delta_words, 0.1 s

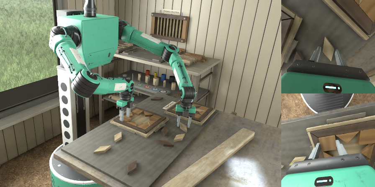R -57 739 1368, 0 100 0, 56 0 83, 53. L 294 752 1327, 0 100 0, 99 0 -13, 50. Base. Camera 1511, 2 39 92, 100 -5 0

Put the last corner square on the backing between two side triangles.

R left 1 tipaway 0 close 6 L right 1 down 1 tipaway 0 B500500500
